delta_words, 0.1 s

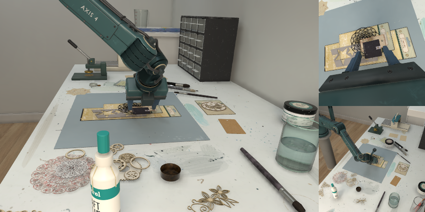R -43 264 697, -15 76 64, 98 1 22, 63. Camera 296, 1 35 94, 100 -4 0

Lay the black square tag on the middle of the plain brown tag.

R right 1 down 4 away 1 tipaway 0
